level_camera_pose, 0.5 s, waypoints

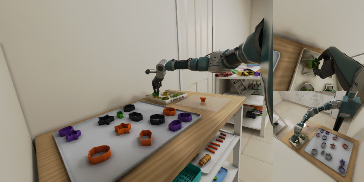R 124 236 964, -1 100 0, -26 0 97, 14, tips 15 25 124, 16 64 125, 7 45 63, -10 43 56, -22 42 51. Base. Camera 1147, -3 21 98, 99 12 0
R531559491499600500474500597014t500500500i500500500m500500500r500500500l500500500 B500500500

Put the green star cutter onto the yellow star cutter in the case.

R531562491499600500474500597000t502513497i502489497
